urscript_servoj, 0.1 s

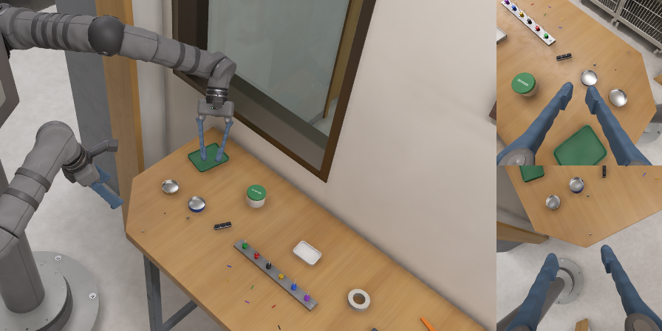R joints 79 44 -69 128 -134 103 8, 466 -90 189, 29 30 -91, 66 -75 -4, 75. L joints 110 -14 141 68 57 98 -162, 674 151 130, 11 -66 -74, -99 -10 -6, 23. Camera 935 -990 1386, -9 67 -74, 97 22 8
servoj([1.3866, 0.7756, -1.1981, 2.2265, -2.3389, 1.8034, 0.1368]) # right
rq_move(101) # right
servoj([1.9208, -0.2415, 2.4672, 1.1861, 0.9959, 1.7185, -2.8339]) # left
rq_move(208) # left

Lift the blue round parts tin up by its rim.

servoj([1.3982, 0.6465, -1.3587, 2.0177, -2.3817, 1.8775, 0.0859]) # right
rq_move(183) # right
servoj([1.7912, -0.2219, 2.4716, 1.0173, 1.0055, 1.7420, -2.8032]) # left
rq_move(222) # left
